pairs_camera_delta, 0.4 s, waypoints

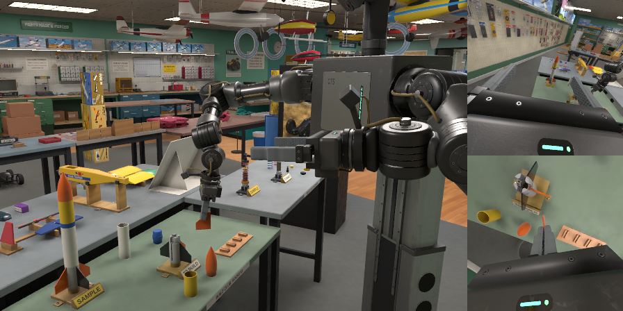R -104 209 1342, -18 97 19, -14 -22 97, 1. L 63 -13 663, -91 -2 41, 41 -16 90, 110. Base. Camera 668, 0 -98 -22

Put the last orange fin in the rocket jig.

R: position x=-51 y=-13 z=-39 rotation rx=+0.1 ry=-24.2 rz=-5.6 grip=-1 | L: position x=+0 y=+0 z=+0 | base forward=+0 left=+0 turn_left=+0.0
